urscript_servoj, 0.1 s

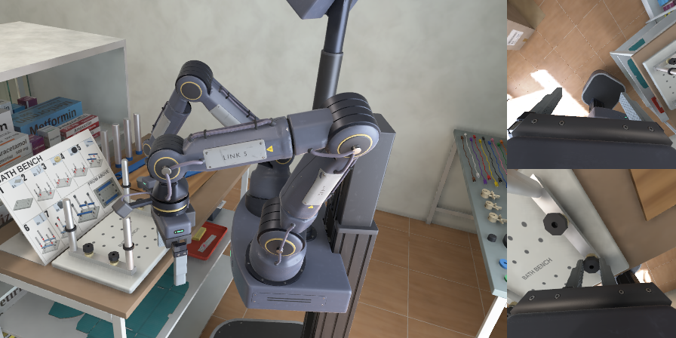R joints -26 55 -49 107 38 39 11, 428 -233 792, -8 9 -99, -77 -64 0, 29. L joints -9 -11 -19 112 -24 76 21, 299 348 1065, 0 0 -100, 43 -90 0, 109. Torso joints 503. Base. Camera 188 979 1618, -5 -88 -47, -100 1 8
servoj([-0.4569, 0.9661, -0.8556, 1.8595, 0.6680, 0.6872, 0.1914]) # right
rq_move(189) # right
servoj([-0.1553, -0.1976, -0.3249, 1.9553, -0.4227, 1.3328, 0.3692]) # left
rq_move(1) # left
set_torso([0.503])
set_base([0.000, 0.000, 0.0000])

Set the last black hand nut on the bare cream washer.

servoj([-0.4569, 0.9655, -0.8566, 1.8589, 0.6672, 0.6883, 0.1916]) # right
rq_move(156) # right
servoj([-0.1553, -0.1952, -0.3248, 1.9547, -0.4217, 1.3321, 0.3697]) # left
rq_move(86) # left
set_base([0.000, 0.000, -0.0005])
